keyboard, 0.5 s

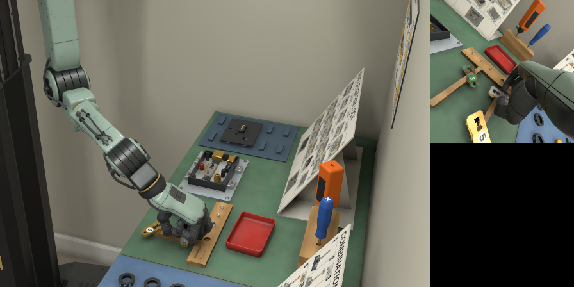R -35 883 1020, 2 100 1, 99 -2 -13, 6, tips 23 37 129, 24 72 131, 8 54 78, -13 51 69. Base. Camera 899, 2 52 86, 100 -4 0

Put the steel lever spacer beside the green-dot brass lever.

> f2 i1 e2 j1 x6 thumb 0 -1 1
